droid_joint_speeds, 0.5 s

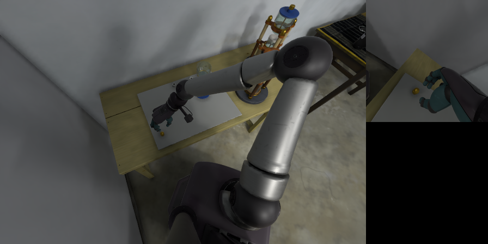R joints -7 51 51 107 4 34 -92, 257 378 85, -3 3 -100, -68 73 4, 30, tips 15 24 124, 23 69 125, 6 69 125, -10 40 66, -21 39 59. Torso joints 604. Camera 1 178 749, 42 16 -89, 36 -93 0

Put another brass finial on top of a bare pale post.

[-0.08, 0.09, -0.05, -0.03, -0.04, -0.06, -0.01, 0.69, 0.000, 0.000, 0.000, 0.000, 0.000, 0.000, 0.000, 0.000, 0.000, 0.000, 0.000, 0.000, 0.000, 0.000, 0.000, 0.000]
